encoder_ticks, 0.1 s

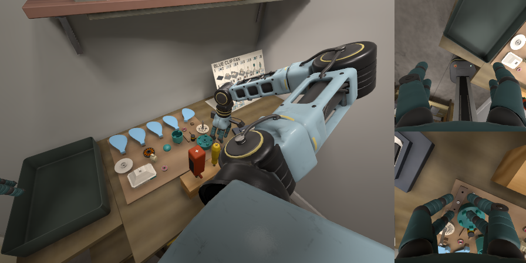R joints 54 123 -85 116 96 -59 -93, 225 -551 883, -1 -1 -100, 9 100 -1, 23, tips 18 -19 131, 19 20 131, -19 19 131, -19 -19 131. L joints 107 18 -92 76 -75 97 -31, 510 47 1081, 0 0 -100, 0 -100 0, 112, tips 19 66 131, 19 -66 131, -19 -66 131, -19 66 131. Torso joints 697. Base. Head -62 45. Camera 91 -74 1399, 33 -62 -71, -88 -47 0
2658,3445,1080,3364,3144,1382,990,23,18,-19,131,19,20,131,-19,19,131,-19,-19,131,3260,2248,998,2912,1190,3146,1694,112,19,66,131,19,-66,131,-19,-66,131,-19,66,131,697,0,0,2048,1343,2559

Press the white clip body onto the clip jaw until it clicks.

2647,3368,1157,3445,3083,1336,1005,23,18,-20,131,19,19,131,-19,20,131,-19,-20,131,3260,2248,999,2912,1191,3146,1694,112,19,66,131,19,-66,131,-19,-66,131,-19,66,131,697,0,0,2048,1343,2559
